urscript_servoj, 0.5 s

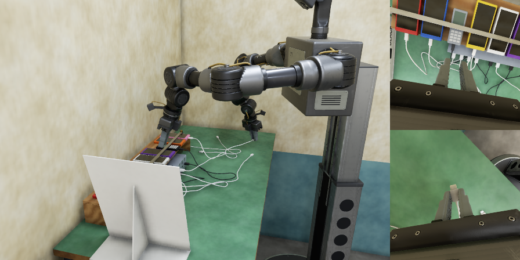R joints 68 62 -126 125 -65 -32 -67, 195 -441 67, -24 -19 -95, -63 78 0, 15. L joints 86 16 -88 71 -75 -15 126, 670 128 262, 30 -8 -95, -28 -96 -1, 20. Torso joints 921. Base. Camera 543 1330 732, 0 -94 -33, -100 0 0
servoj([1.1821, 1.0807, -2.1908, 2.1734, -1.1397, -0.5579, -1.1667]) # right
rq_move(220) # right
servoj([1.5008, 0.2800, -1.5439, 1.2316, -1.3058, -0.2596, 2.1970]) # left
rq_move(209) # left
set_torso([0.921])
set_base([0.000, 0.000, 0.0000])

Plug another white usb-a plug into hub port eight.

rq_move(255) # right
servoj([1.5007, 0.2796, -1.5443, 1.2302, -1.3053, -0.2593, 2.1960]) # left
set_base([0.000, 0.000, -0.0002])
